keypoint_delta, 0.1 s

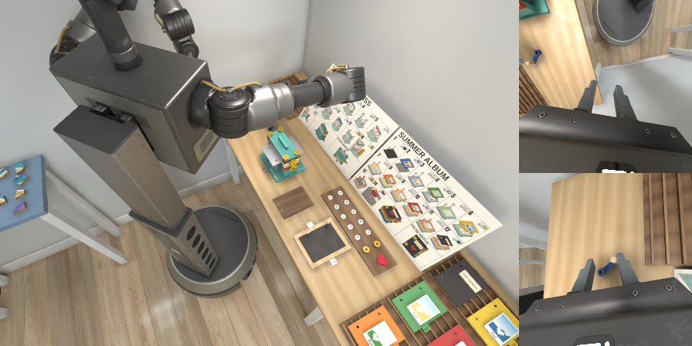R 39 932 944, -46 80 39, 78 15 60, 40. L -270 750 864, 0 100 0, -100 0 -3, 32. Base. Camera 1027, -3 84 54, 100 4 0

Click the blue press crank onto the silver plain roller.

R470482488533518517552519481 L500500500500500500500500500 B500500500
